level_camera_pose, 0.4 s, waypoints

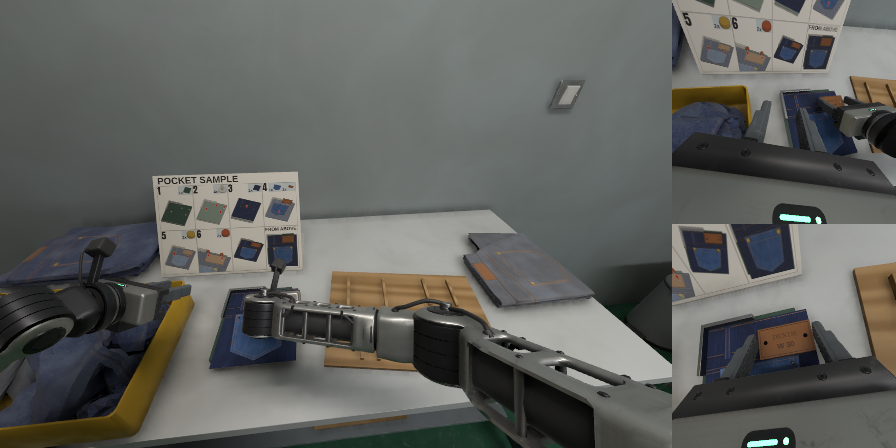R -141 512 419, -7 67 74, 100 0 10, 75. L -320 385 337, 17 61 77, 97 1 -22, 36. Base. Camera 1361, 0 57 82, 100 0 0
R465628355493567574600500510075 L420596334517561577597501478036 B500500500

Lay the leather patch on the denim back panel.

R460631361492567574599500510071 L420597334
